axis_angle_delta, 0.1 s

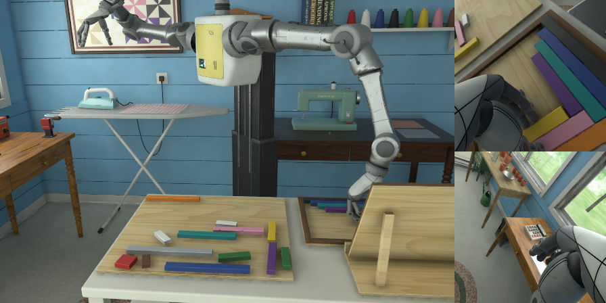R 496 -329 548, 0 0 -100, 100 0 0, 104, tips 9 -10 133, 25 112 135, 7 113 135, -11 113 131. L 1 759 34, -29 23 -93, -74 56 37, 29, tips 15 -28 134, 26 -73 135, 7 -73 135, -11 -44 71. Base. Camera 947 1423 604, -51 -80 -31, -84 54 -2

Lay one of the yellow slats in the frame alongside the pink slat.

right position: 0.0 0.0 0.0; rotation: 0.97 0.23 0.01 0.1
left position: 0.2 -0.1 0.8; thumb: 0.0 0.0 0.0; index: 0.0 0.1 0.0; middle: 0.0 0.1 0.0; ring: 0.0 0.0 0.0
base: 0.0 0.0 0.0
